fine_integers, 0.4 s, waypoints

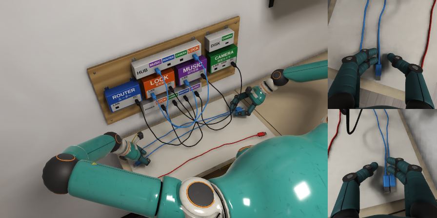R 498 -216 42, 22 71 -66, 97 -14 18, 18, tips 0 -18 146, 12 17 147, -12 17 146. L 475 249 31, 12 -45 -88, -97 -25 -1, 21, tips 0 19 146, 12 -18 147, -12 -18 146. Base. Camera -198 363 980, 66 -23 -71, -42 -90 -11
49793,-21565,4182,-18607,-17415,-9957,1818,0,-1838,14561,1152,1702,14650,-1151,1677,14625,47486,24865,3141,22103,-17107,5556,2057,0,1949,14565,1152,-1848,14661,-1151,-1788,14637,0,0,0

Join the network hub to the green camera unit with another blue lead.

49674,-20968,2910,-18614,-17414,-9963,1805,0,-1870,14521,1151,1689,14655,-1151,1664,14630,45386,24789,2914,22082,-17128,5608,2051,0,2041,14621,1151,-1815,14651,-1152,-1778,14642,18,1,-1
